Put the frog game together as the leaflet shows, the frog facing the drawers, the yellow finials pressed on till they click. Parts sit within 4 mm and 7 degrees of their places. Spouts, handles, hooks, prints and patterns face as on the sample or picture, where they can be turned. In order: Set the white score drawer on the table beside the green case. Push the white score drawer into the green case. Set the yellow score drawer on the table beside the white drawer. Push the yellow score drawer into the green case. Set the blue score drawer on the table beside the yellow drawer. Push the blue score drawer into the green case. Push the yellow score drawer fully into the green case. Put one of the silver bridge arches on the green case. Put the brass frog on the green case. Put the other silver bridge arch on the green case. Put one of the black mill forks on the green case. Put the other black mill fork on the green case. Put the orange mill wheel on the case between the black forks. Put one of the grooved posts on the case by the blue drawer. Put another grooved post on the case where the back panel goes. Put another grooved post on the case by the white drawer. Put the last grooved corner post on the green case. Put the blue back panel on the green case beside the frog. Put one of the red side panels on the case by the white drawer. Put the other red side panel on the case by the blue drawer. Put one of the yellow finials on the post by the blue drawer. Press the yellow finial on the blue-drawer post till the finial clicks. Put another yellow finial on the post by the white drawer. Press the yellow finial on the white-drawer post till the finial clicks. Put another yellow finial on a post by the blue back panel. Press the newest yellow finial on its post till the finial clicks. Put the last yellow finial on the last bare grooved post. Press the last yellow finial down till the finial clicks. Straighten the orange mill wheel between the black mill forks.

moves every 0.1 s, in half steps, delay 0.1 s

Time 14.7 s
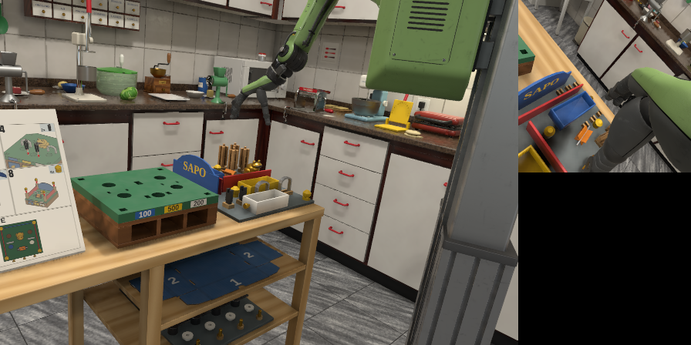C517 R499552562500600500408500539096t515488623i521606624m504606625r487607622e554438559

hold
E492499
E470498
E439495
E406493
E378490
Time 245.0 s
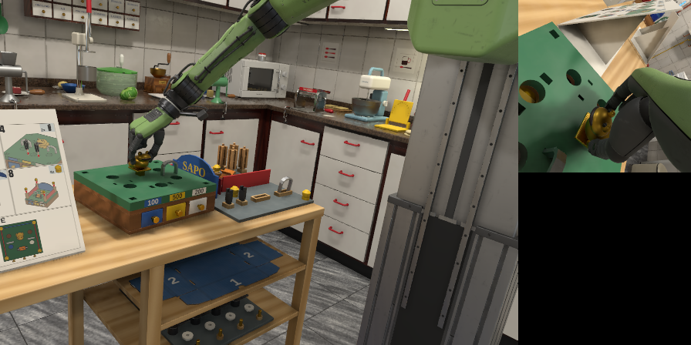C517 R431578509477596517436498423021t516522624i517570625m507545563r489543556e505480513

R502502499
R502500499501500502500
hold
hold
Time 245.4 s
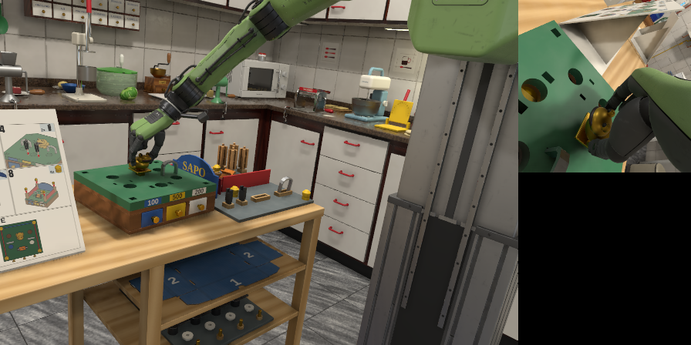C517 R431579509476595518436498423021t516522624i517570625m507545563r489543556e506481513

R500502500498502504500
R498508501498502507500
R500510500498502507500
R500510500
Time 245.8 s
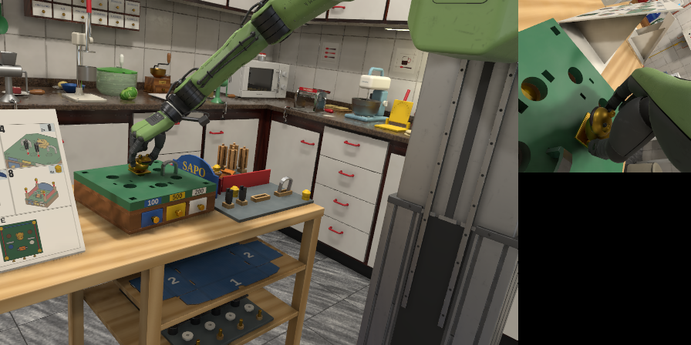C517 R431580509473595517435495424021t516522624i517570625m507545563r489543556e507483513

R502510499500500503500
R499510498501500504500
R500508500501502504500
R501508502
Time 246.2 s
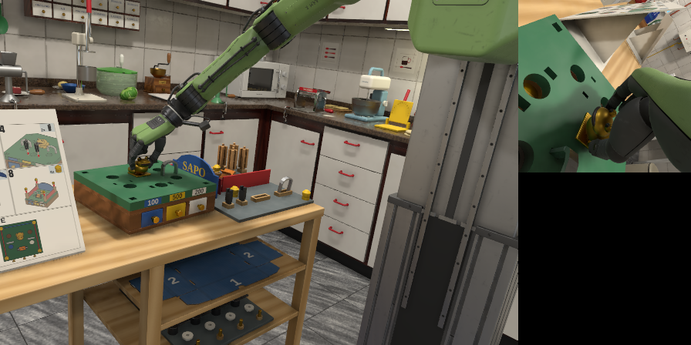C517 R431582509470594517435494424021t516522624i517570625m507545563r489543556e508486512

R500508503500500503500
hold
hold
R500508503500502500500
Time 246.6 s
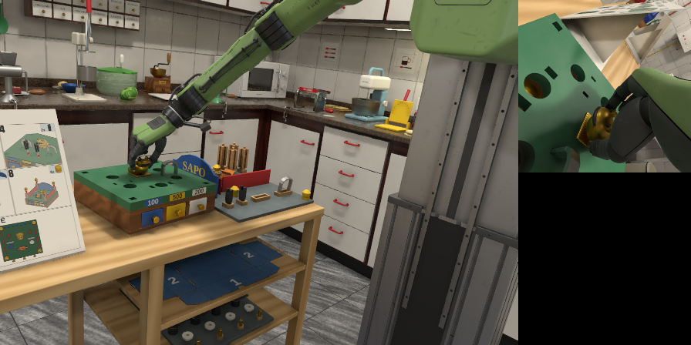C517 R431582509469594518435493424021t515522624i517571625m507545563r489543556e509487512

R500508503500504500500t505532489
R498514504500504503500
R500518506501502504500
R500520506501502504500t503533489
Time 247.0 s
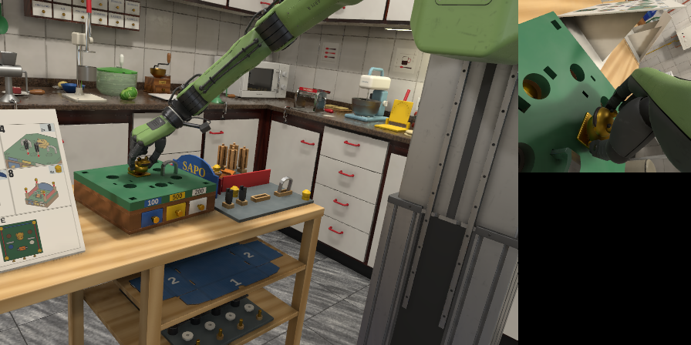C517 R431582509469593519434493425021t515522624i517570625m507545563r489543556e509487512

R498522507
hold
R498522510498500501500
hold
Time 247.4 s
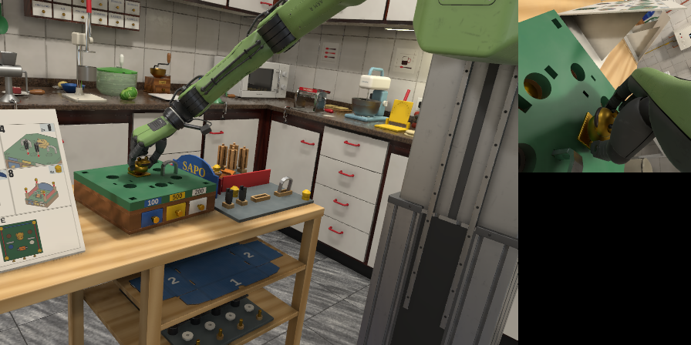C517 R431583509468592520433493426021t514522624i517570625m507545563r489543556e509489511

hold
R500506506498498494500t503525494i502474492
R500492503495494488500t501509498i500491498
R498492501t500499500i501501500
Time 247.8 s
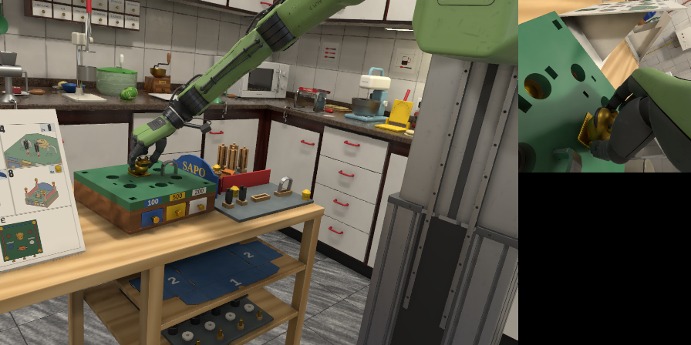C517 R431582509470593519434494425021t514522624i516571625m507545563r489543556e509488512

Rt499498500i501502500
Rt498498500i500503500
Rt499497500i500504500
Rt500494500i499507500m500499505r500498504
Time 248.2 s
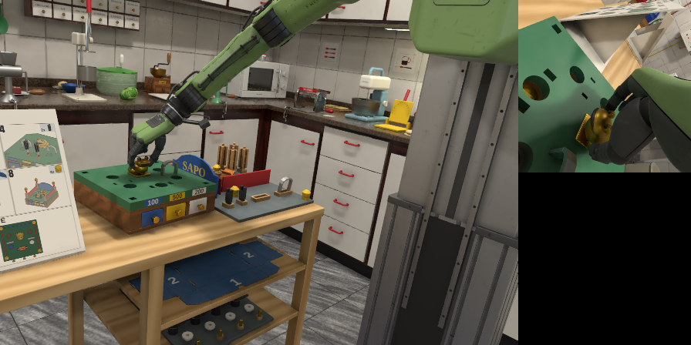C517 R431581509472594517435495424026t514519624i516574625m507545563r489543556e508485512

Rt501495500m500500506r501497506
Rm500500506r501498507
Rm500500506r500500506
Rm500499505
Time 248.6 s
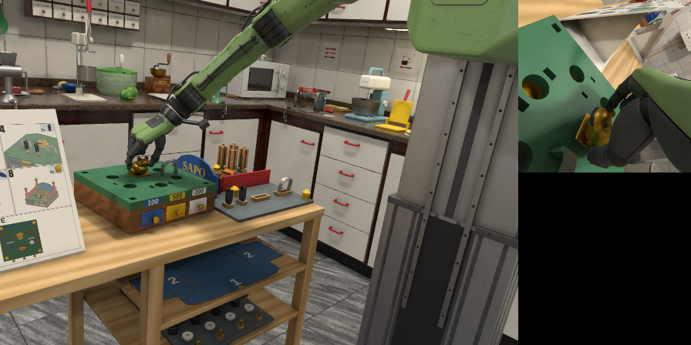C517 R431581509472594517435494424034t515513624i516580625m507545569r490540562e508485512

Rr500500503
hold
Rm500500501
hold
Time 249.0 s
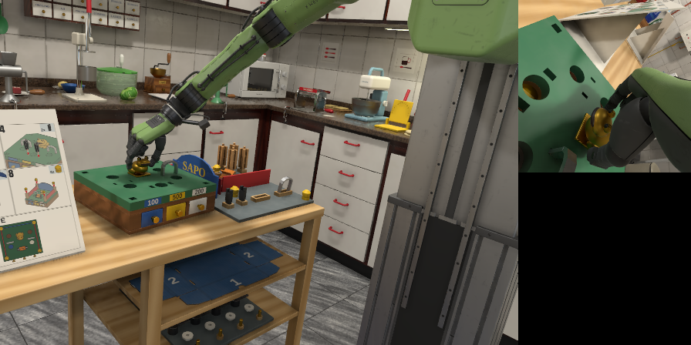C517 R431581509472594517435494424034t515513624i516580625m507544574r490540566e508485512

hold
hold
R500498500
R500490500e500490500
R500474500e500474500
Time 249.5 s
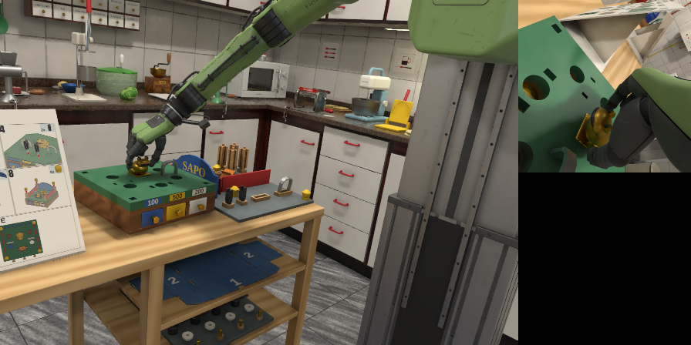C517 R431581509472594517435494424034t515513624i516580625m507544574r490540566e508485512

R502462499e500464500
R504464499e500466500
R504478499e500478500
hold
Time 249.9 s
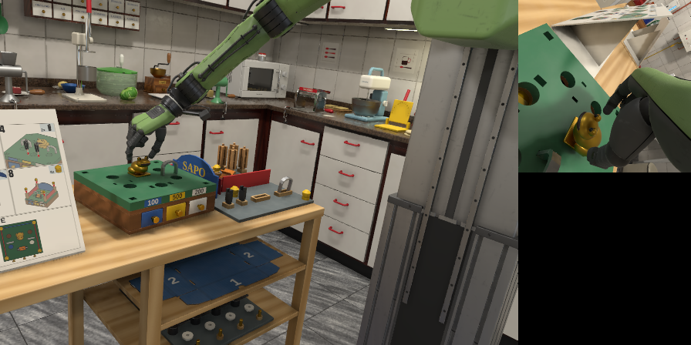C517 R431575509472594517435494424034t515513624i516580625m507544574r490540566e508478512

R497500500
hold
hold
hold
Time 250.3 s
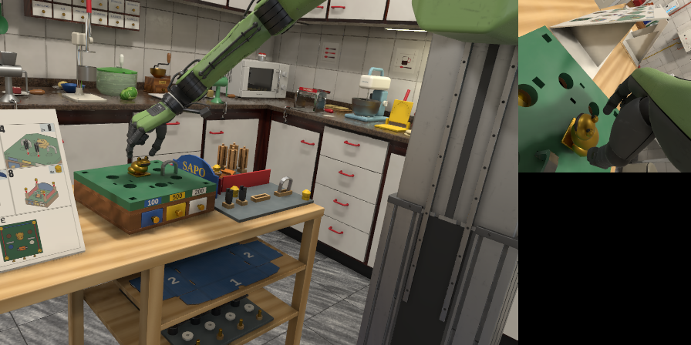C517 R431574509472594517435494424034t515513624i516580625m507544574r490540566e508478512

R502484493499494493500t500495500i499506500
R507474483498486489500
R516486460502478490500
R524502436505474496500
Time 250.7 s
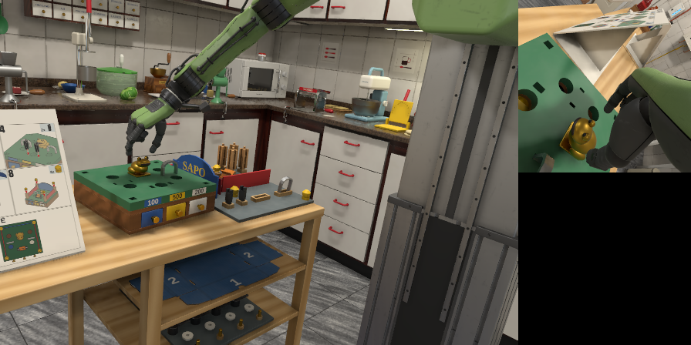C517 R431571507475596515439497421039t514510624i515584625m507544574r490540566e506473513

R530510418508470503500
R531514407511470509500
R530516403512474514500
R527516403511476519500
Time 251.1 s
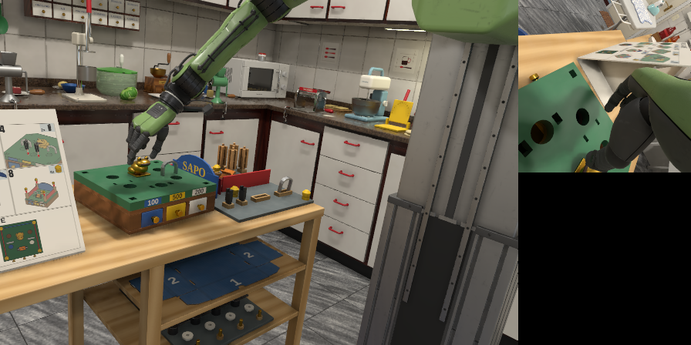C517 R437573491470594515457501410041t514508624i515586625m507544574r490540566e505470513

R522514407508480522500
R520512411505482524500
R519512415504482526500
R517512416503482524500
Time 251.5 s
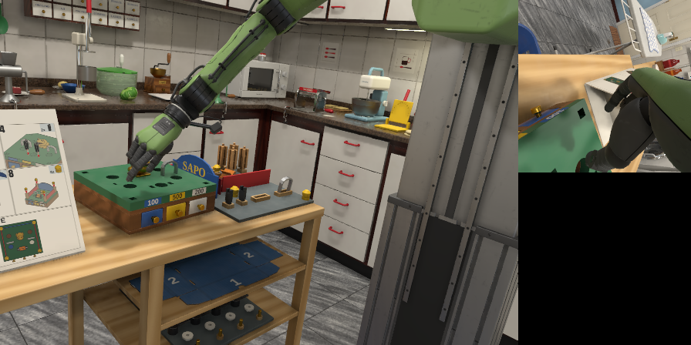C517 R441576471453587516471502404041t514508624i515586625m507544574r490540566e511479513

R514510419503484524500
R512510423503486521500
R510510433501488520500
R510508438503488519500
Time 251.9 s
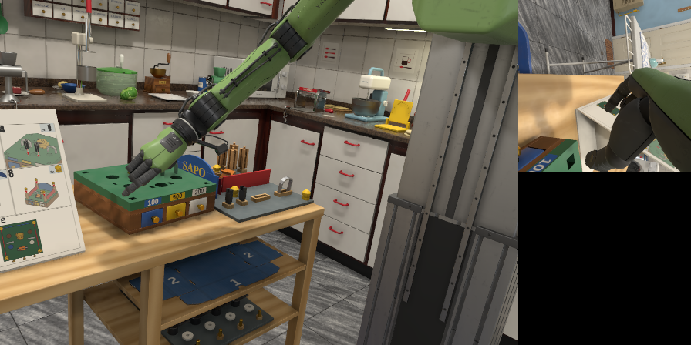C517 R444578453437577511482500402041t514508624i515586625m507544574r490540566e520494509

R508508448503490516500
R507508459502494511500
R504504478502496506500
hold
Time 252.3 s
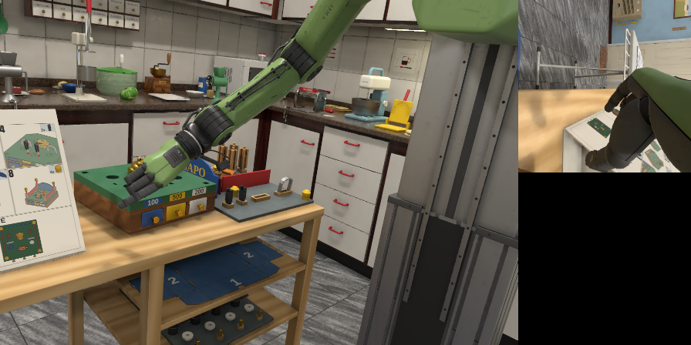C517 R445579441428568508489500401041t514508624i515586625m507544574r490540566e526505502

hold
hold
hold
R500500500
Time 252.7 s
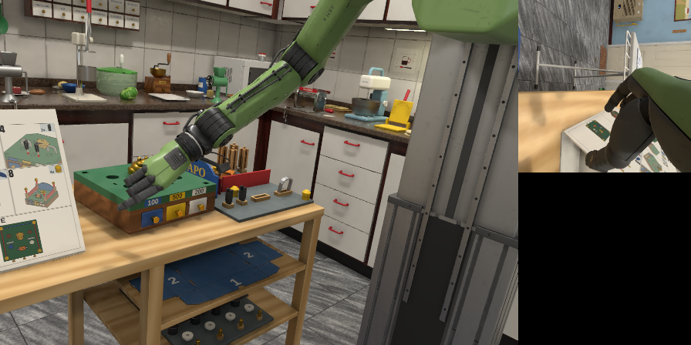C517 R445579441427568508490501401041t514508624i515586625m507544574r490540566e527505502

B497500494
R500500500500500500500 B491500482
B484500469
B477501457
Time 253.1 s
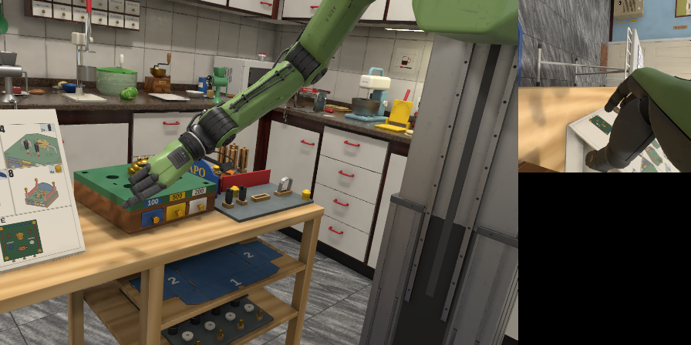C517 R447580447427568511487501401041t514508624i515586625m507544574r490540566e530505504

R506498506 B472501446
B468502438
R501500501 B465502432
R500500500 B462503427
